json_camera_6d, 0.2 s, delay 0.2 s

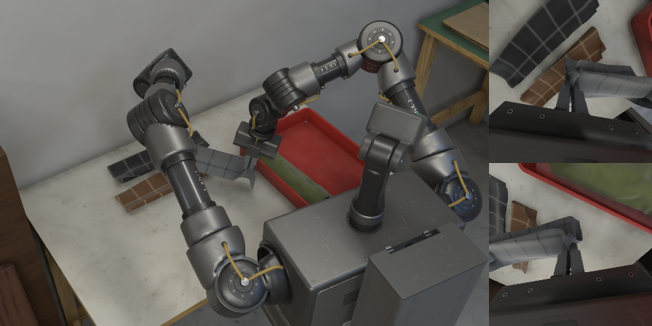R 12 6 1580, -22 66 71, 93 37 -5, 4. L -198 -44 1622, 15 75 64, 94 9 -32, 6. Base. Camera 1212, 3 -72 -69
{"right": {"position": [0.012, 0.006, 1.580], "rotation": [0.293, -0.652, 0.699, 0.930, 0.365, -0.049], "gripper": 0.004}, "left": {"position": [-0.198, -0.044, 1.622], "rotation": [0.298, -0.654, 0.695, 0.943, 0.090, -0.320], "gripper": 0.006}, "base": [0.000, 0.000, 0.000]}

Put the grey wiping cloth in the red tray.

{"right": {"position": [0.013, 0.007, 1.579], "rotation": [0.291, -0.652, 0.700, 0.932, 0.360, -0.052], "gripper": 0.005}, "left": {"position": [-0.200, -0.044, 1.622], "rotation": [0.293, -0.655, 0.697, 0.946, 0.090, -0.313], "gripper": 0.006}, "base": [0.000, 0.000, -0.052]}
